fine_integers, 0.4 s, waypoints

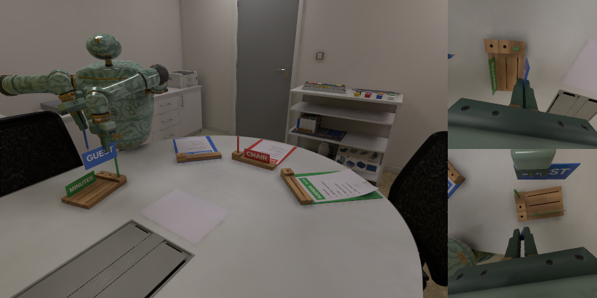R 483 -16 269, 9 29 -95, 95 -31 -1, 9. L 578 107 205, 2 0 -100, 54 84 1, 2. Base. Camera 1586 552 632, -92 4 -40, 5 100 0
48265,-1562,26945,-23797,-17213,-3554,861,57780,10719,20489,8740,29934,42,199,0,0,0

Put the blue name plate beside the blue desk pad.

44543,8966,26817,-22662,-18494,-3474,0,51774,19752,20843,15999,26934,112,0,9,-26,-6
